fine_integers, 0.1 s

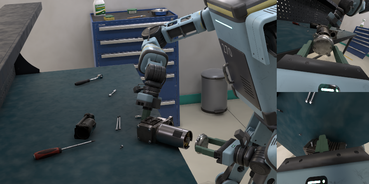R 449 -30 35, 31 30 -90, -63 -65 -43, 0. L 270 185 35, 70 -71 1, -71 -70 -3, 71. Base. Camera 655 1385 697, -13 -93 -34, -99 15 -5
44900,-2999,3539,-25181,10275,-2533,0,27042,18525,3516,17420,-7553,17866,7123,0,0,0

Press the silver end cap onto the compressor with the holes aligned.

44900,-3000,3138,-25165,10292,-2531,28,27268,18343,2835,17491,-7568,17818,6150,-3,-14,0
